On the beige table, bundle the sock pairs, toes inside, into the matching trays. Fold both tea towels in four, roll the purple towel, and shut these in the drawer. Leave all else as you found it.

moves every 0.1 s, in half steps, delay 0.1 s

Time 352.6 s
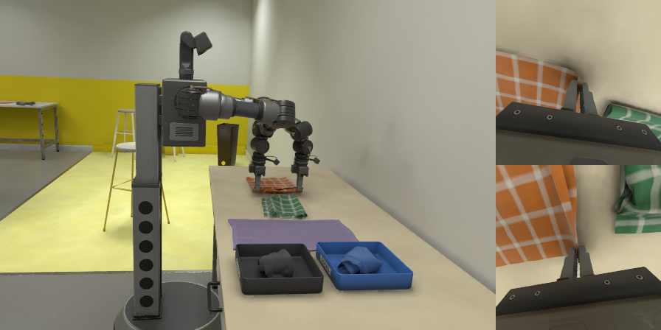C512 R516633715500600505514505401006e536536662 L567633722500600505513505401008e520539750

hold
hold
R498500502 L498500500
hold
R498500502
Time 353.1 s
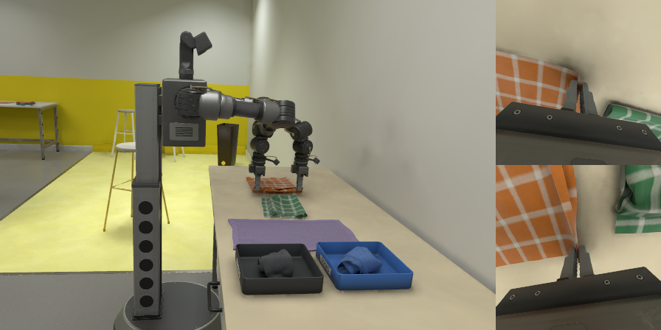C512 R516633715500600505514505401006e536536662 L567633722500600505513505401008e520539750

hold
hold
R497466518498498500500 L499466514498498500500
R493432536e493444538 L496432530498496500500
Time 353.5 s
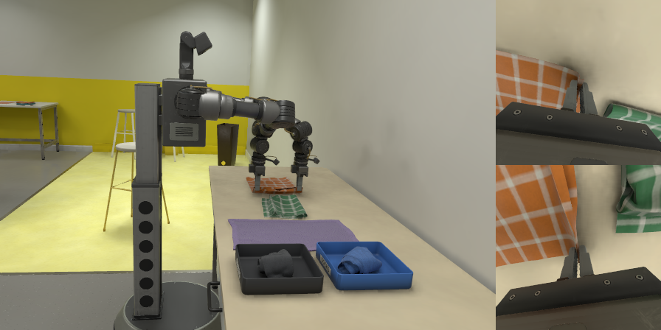C512 R516633715500600505514505401006e536536662 L567633722500600505513505401008e521539750

R492410548496496500500 L495410542496496500500
R490414545496496500500 L491410541496496500500e506428571
R493416538496496500500 L493412540496496500500e501422566
R494418528496496500500e481424531 L493414538496496500500e495422558
